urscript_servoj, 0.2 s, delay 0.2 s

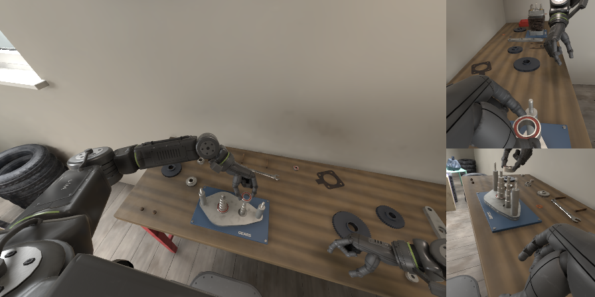R joints 90 98 -125 120 131 -46 -45, 277 -281 908, -41 40 -82, 70 72 0, 31, tips 13 10 104, 13 69 105, 5 37 62, -8 34 55, -18 33 50. L joints 60 42 -74 112 100 -54 6, 375 0 970, -52 -26 -82, -44 90 0, 18, tips 13 -18 104, 13 -58 106, 5 -38 52, -8 -36 47, -18 -35 43. Torso joints 756. Base. Camera 132 17 1427, 67 16 -72, 23 -97 0
servoj([1.5789, 1.7020, -2.1893, 2.0943, 2.2870, -0.7972, -0.7871]) # right
rq_move(158) # right
set_thumb([0.013, 0.010, 0.104]) # right
set_index([0.013, 0.069, 0.105]) # right
set_middle([0.005, 0.037, 0.062]) # right
set_ring([-0.008, 0.034, 0.055]) # right
set_little([-0.018, 0.033, 0.050]) # right
servoj([1.0498, 0.7301, -1.2921, 1.9594, 1.7398, -0.9507, 0.0969]) # left
rq_move(199) # left
set_thumb([0.013, -0.018, 0.104]) # left
set_index([0.013, -0.058, 0.106]) # left
set_middle([0.005, -0.038, 0.052]) # left
set_ring([-0.008, -0.036, 0.047]) # left
set_little([-0.018, -0.035, 0.043]) # left
set_torso([0.756])
set_base([0.000, 0.000, 0.0000])

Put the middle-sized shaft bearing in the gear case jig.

servoj([1.5791, 1.7015, -2.1896, 2.0937, 2.2882, -0.7975, -0.7878]) # right
set_little([-0.017, 0.032, 0.050]) # right
servoj([1.0377, 0.7310, -1.2953, 1.9544, 1.7316, -0.9417, 0.0807]) # left
rq_move(247) # left
set_thumb([0.014, -0.033, 0.101]) # left
set_index([0.015, -0.043, 0.101]) # left
